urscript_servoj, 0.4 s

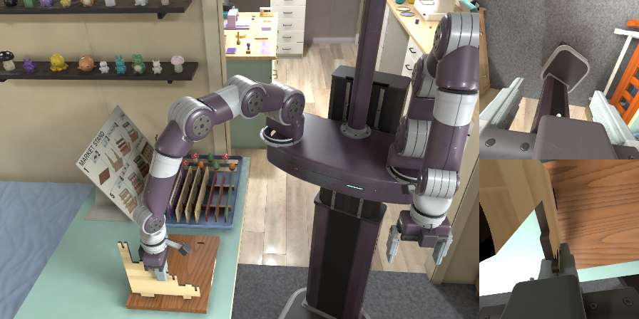R joints 20 64 14 75 0 28 45, 496 -344 128, 0 0 -100, -90 -43 0, 6. L joints 17 0 29 135 -1 16 9, 269 252 313, 0 0 -100, 43 -90 0, 94. Torso joints 950. Base. Camera 999 246 1054, -69 -43 -59, -51 86 -4
servoj([0.3429, 1.1125, 0.2442, 1.3025, 0.0049, 0.4811, 0.7802]) # right
rq_move(240) # right
servoj([0.2950, 0.0081, 0.4982, 2.3534, -0.0110, 0.2830, 0.1636]) # left
rq_move(0) # left
set_torso([0.950])
set_base([0.000, 0.000, 0.0000])

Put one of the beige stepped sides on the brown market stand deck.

servoj([0.3429, 1.1341, 0.2456, 1.2875, 0.0048, 0.4748, 0.7891]) # right
rq_move(255) # right
set_base([0.000, 0.000, -0.0002])
